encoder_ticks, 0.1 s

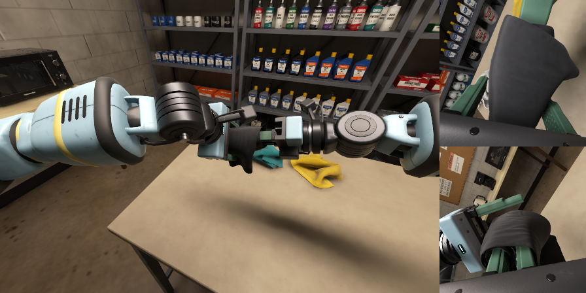R joints 143 58 -121 120 156 -6 173, 517 -106 1117, 44 85 -29, 46 -48 -75, 10. L joints 119 19 -84 104 -117 62 -19, 545 -78 1091, 53 -51 -67, -72 15 -68, 73. Torso joints 428. Base. Head -6 37. Camera 189 -9 1351, 79 -8 -61, -10 -100 0
3670,2706,667,3418,3822,1976,4017,10,3404,2259,1098,3226,712,2755,1833,73,428,0,0,2048,1984,2472

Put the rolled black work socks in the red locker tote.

3670,2706,667,3418,3822,1976,4017,11,3404,2259,1097,3226,712,2754,1833,70,428,0,0,2048,1984,2473
